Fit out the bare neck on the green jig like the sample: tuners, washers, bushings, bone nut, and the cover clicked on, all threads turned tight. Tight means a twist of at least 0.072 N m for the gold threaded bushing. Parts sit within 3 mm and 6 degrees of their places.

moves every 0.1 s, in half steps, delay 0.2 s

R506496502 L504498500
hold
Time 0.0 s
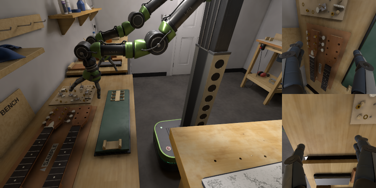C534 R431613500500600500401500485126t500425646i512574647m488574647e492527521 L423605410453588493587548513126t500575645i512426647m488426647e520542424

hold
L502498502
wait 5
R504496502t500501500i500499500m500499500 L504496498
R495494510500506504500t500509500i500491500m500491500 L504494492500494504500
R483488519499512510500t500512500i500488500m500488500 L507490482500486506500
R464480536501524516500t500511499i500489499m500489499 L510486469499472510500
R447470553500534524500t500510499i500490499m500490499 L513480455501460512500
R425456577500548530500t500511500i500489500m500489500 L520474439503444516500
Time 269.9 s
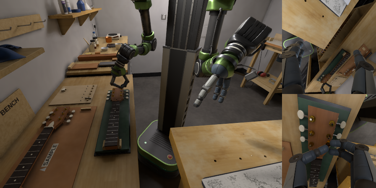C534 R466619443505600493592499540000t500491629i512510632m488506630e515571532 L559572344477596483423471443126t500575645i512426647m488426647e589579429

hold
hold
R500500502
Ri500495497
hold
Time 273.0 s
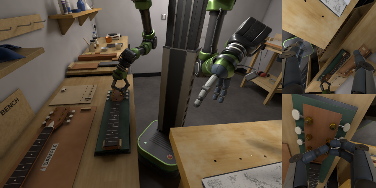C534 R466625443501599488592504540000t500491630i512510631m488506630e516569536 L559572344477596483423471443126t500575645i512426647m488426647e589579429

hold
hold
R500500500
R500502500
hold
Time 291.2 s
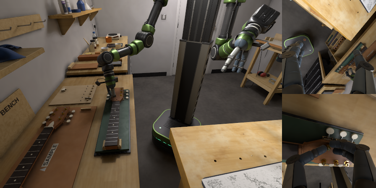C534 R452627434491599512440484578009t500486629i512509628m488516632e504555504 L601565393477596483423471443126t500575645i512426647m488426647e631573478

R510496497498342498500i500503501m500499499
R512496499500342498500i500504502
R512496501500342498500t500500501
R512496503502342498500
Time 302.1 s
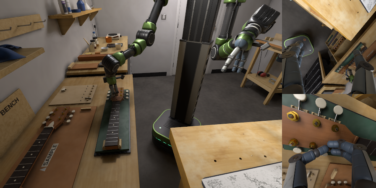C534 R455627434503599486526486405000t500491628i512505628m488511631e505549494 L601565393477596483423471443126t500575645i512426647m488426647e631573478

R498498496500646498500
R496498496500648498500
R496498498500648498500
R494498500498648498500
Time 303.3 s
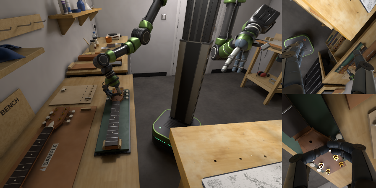C534 R452627432487599508411485544000t500491628i512504628m488511632e500550499 L601565393477596483423471443126t500575645i512426647m488426647e631573478

hold
hold
hold
R500500506500544502500
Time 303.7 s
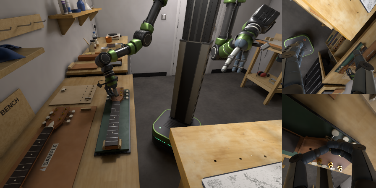C534 R452627433491599511432486572000t500491628i512504628m488511631e503554503 L601565393477596483423471443126t500575645i512426647m488426647e631573478

R498500508500588502500
R497500510500624502500
R499500510498632502500
R499500508496618502500t500504499m500491494
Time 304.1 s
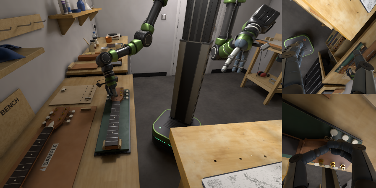C534 R452627433493599514454485587000t500491628i512504628m488511632e505557506 L601565393477596483423471443126t500575645i512426647m488426647e631573478

R501500508496596502500t500503499m500493495
R502500506498562502500t500501500m500498499
R502500504498526502500t500499500i500501500m500501500
R502498500500480502500t500498499i500502500m500503500
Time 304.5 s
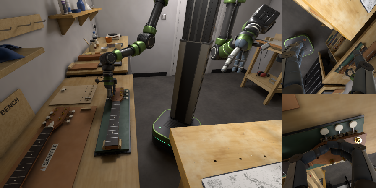C534 R452627434502599515509485599000t500491629i512504628m488511631e509560508 L601565393477596483423471443126t500575645i512426647m488426647e631573478

R500496498500438502500t500497499i500504500m500505500
R500494498500396500500t500496500i500505500
R500494496500368500500
R502496492498350500500i500505501m500501500
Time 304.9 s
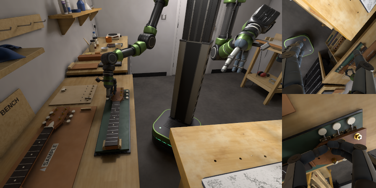C534 R452627434500599515503485599005t500488628i512506628m488514631e508559508 L601565393477596483423471443126t500575645i512426647m488426647e631573478

R504496492498344498500t500499501i500504502m500499500
R506496492498342498500i500504502
R508496495498342498500
R510498497498342498500m500499499
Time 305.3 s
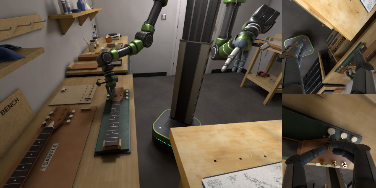C534 R452627434491599512440484578010t500486629i512511629m488515631e504555504 L601565393477596483423471443126t500575645i512426647m488426647e631573478

R510496499500342498500
R512496501500342498500
R512496503502342498500
R512498505502342498500
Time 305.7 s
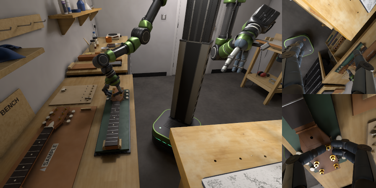C534 R453627432485599499401485494011t500485629i512513630m488514630e498546495 L601565393477596483423471443126t500575645i512426647m488426647e631573478

R509498509502342498500
R509496509502342498500
R507496510502342498500
R505496512502340500500
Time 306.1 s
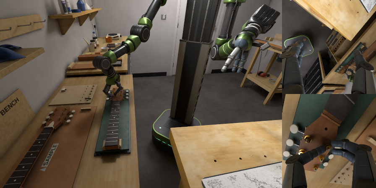C534 R454627432491599488440485421011t500485629i512513630m488514630e500544491 L601565393477596483423471443126t500575645i512426647m488426647e631573478

R503498512502340500500
R501498514502340502500
R499498512502342502500
R497498512502342502500
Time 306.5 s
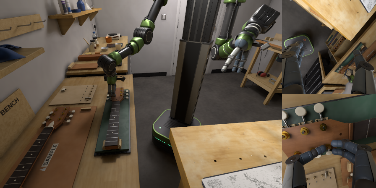C534 R455627433503599485522485404011t500485629i512513630m488514630e506551495 L601565393477596483423471443126t500575645i512426647m488426647e631573478

R493498510502342502500
R493498510502340502500
R492498507502342502500
R492500505500344502500
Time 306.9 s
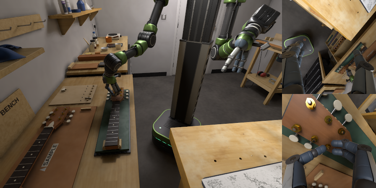C534 R455627435513599493588485454011t500485629i512513630m488514630e511558502 L601565393477596483423471443126t500575645i512426647m488426647e631573478

R490500501500350502500
R492502499498370502500
R492504499498396502500t500504500i500496500m500496500
R494502500498434502500t500505500m500495500
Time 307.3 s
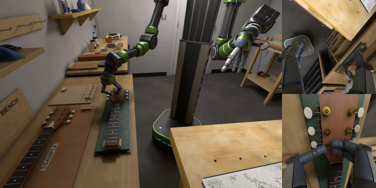C534 R454627435514599506592485535011t500485629i512513630m488514630e513561508 L601565393477596483423471443126t500575645i512426647m488426647e631573478

R498502502t500505500i500495500
Rt500505500i500495500m500495500
R502500504500502500500t500499500i500495500m500500499
R502500506500528500500t500501499i500501500m500499499
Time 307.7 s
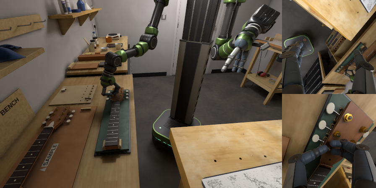C534 R452627435510599510574486566003t500490630i512509630m488511631e513561509 L601565393477596483423471443126t500575645i512426647m488426647e631573478

R504500506500558500500t500503498i500500499m500497498
R506500506500590500500t500504498i500500499
R508500504500616500500
R508500502500632502500
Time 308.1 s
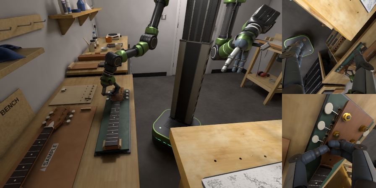C534 R453627435512599508584486553002t500490629i512507630m488510631e513561509 L601565393477596483423471443126t500575645i512426647m488426647e631573478

R508500502500640502500m500496498
R508500501500642502500t500504498i500499499
R508500499502642502500t500505498i500498499m500495498
R506500496502642502500m500495497
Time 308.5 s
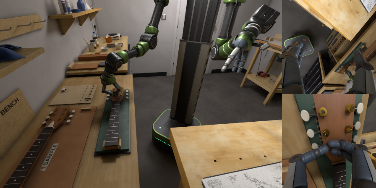C534 R454627435515599499599485496001t500490629i512507630m488511631e513560505 L601565393477596483423471443126t500575645i512426647m488426647e631573478

R506500496502642500500t500505497m500494497
R506500496502642500500t500506497i500498499m500493496
R504498494502642500500
R502498494502642500500
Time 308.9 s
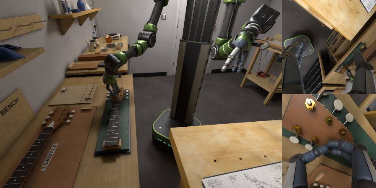C534 R455627435509599489568486428000t500491629i512505629m488511631e509554498 L601565394477596483423471443126t500575645i512426647m488426647e631573478

R500498494500642500500
R500498496500640498500
R498498496500636498500
R498498498500620498500
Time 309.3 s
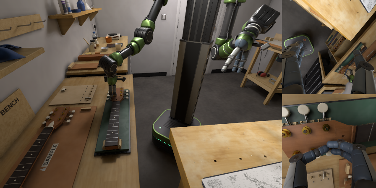C534 R455628433499599486498486401000t500491629i512504628m488511631e503547492 L601565393477596483423471443126t500575645i512426647m488426647e631573478

R498498500500596498500t500504498m500493497
R500498500498562498500t500501500m500498499
R500498502498528498500t500499500i500501500m500501500
R502494502498486500500t500497500i500502500m500502500
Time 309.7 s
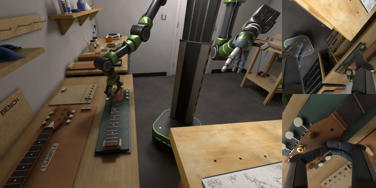C534 R454628432490599490437486424000t500492628i512504628m488512632e499543490 L601565393477596483423471443126t500575645i512426647m488426647e631573478

R502492504498446500500t500496500i500504500m500504500
R504492506498406500500t500495500i500505500
R503494508500378500500i500507501m500501499
R503496510502360500500t500497501i500506502
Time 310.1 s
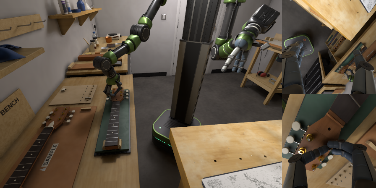C534 R454627432490599490434486426003t500489628i512506628m488514632e499543491 L601565393477596483423471443126t500575645i512426647m488426647e631573478

R503496510502352500500m500499499
R501498512502350500500
R501498512502348500500i500501501
R499498510502350500500i500501501
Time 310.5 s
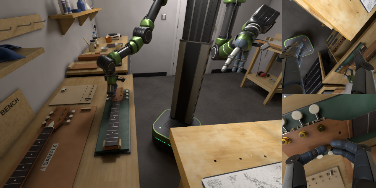C534 R455627433501599485508485401011t500485629i512513630m488515631e505549494 L601565393477596483423471443126t500575645i512426647m488426647e631573478

R497498510502354502500
R496500508502372502500
R496504508500396502500
R496504506500432502500
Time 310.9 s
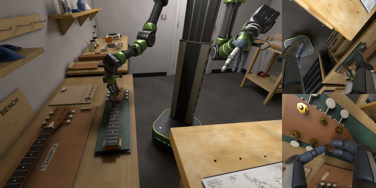C534 R455627434511599491577485438012t500485629i512513631m488515631e510556500 L601565393477596483423471443126t500575645i512426647m488426647e631573478

hold
hold
R502500502500496500500
hold
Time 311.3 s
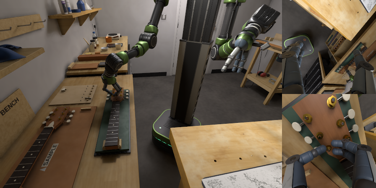C534 R454627435513599496594486470012t500485629i512513631m488515631e512558503 L601565393477596483423471443126t500575645i512426647m488426647e631573478

hold
hold
R500498502498482500500
R498498502498464500500t500504500i500496500m500496500
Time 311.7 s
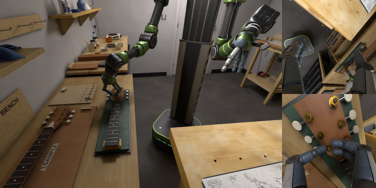C534 R454627435513599496595486471012t500485629i512513631m488515631e512558503 L601565393477596483423471443126t500575645i512426647m488426647e631573478

R498498502498464500500t500505500i500495500m500495500
Rt500505500i500495500m500495500
R500498502t500499500i500495500m500495500
Rt500498500i500495500m500499500
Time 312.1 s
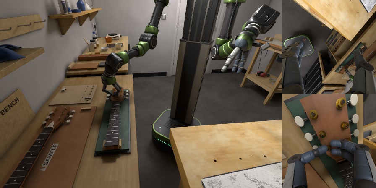C534 R454627435514599498598486487004t500489629i512509631m488511631e513559505 L601565393477596483423471443126t500575645i512426647m488426647e631573478

R502500502t500503499i500499499m500498499
Rt500506497i500499498m500497497
Rt500505498m500497498
R502500502500504500500m500496498
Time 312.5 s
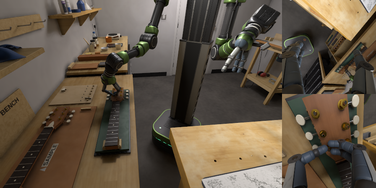C534 R454627435514599498598486488001t500489629i512506630m488510631e513559505 L601565393477596483423471443126t500575645i512426647m488426647e631573478

R502498502500520500500
R504498502500538500500m500495497
R504498502500552500500
R504500500500556500500
R504500500500544500500
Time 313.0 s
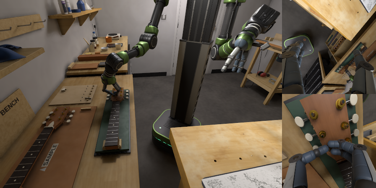C534 R454627435514599496596486477000t500491629i512505629m488511631e512559504 L601565393477596483423471443126t500575645i512426647m488426647e631573478

hold
Rt500504498i500499500m500494497
Rt500505498
Rt500505497i500498499m500493496
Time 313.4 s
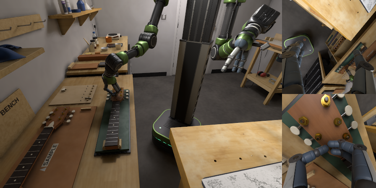C534 R454627435512599493589486456000t500491629i512505629m488511631e511557502 L601565393477596483423471443126t500575645i512426647m488426647e631573478

Rt500506497
R500500502t500508495i500497498m500490494
R500500504t500509495i500497498
R498500504500502500500m500489494
Rt500510494i500497499
R500500502500516500500m500488493
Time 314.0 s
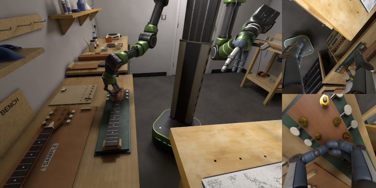C534 R454627435512599493588486455000t500491629i512502627m488511631e511557502 L601565393477596483423471443126t500575645i512426647m488426647e631573478

R502500502500538500500t500510494i500497499m500487493
R504500502500564500500m500486492
R506500500500582500500t500511493i500497498
R506500500500594498500m500485491
